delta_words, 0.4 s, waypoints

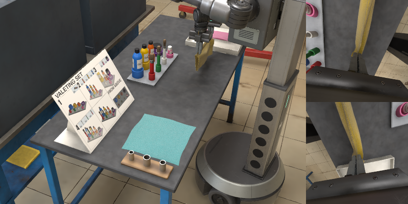R 332 958 1897, -1 100 0, -91 -1 42, 2. L 249 958 1717, 0 100 1, 91 0 -42, 2. Base. Camera 1110, 0 60 80, 100 0 0

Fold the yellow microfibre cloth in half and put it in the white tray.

R left 16 up 35 away 10 cw 4 close 2 L left 27 up 35 away 16 cw 4 close 2 B500500500
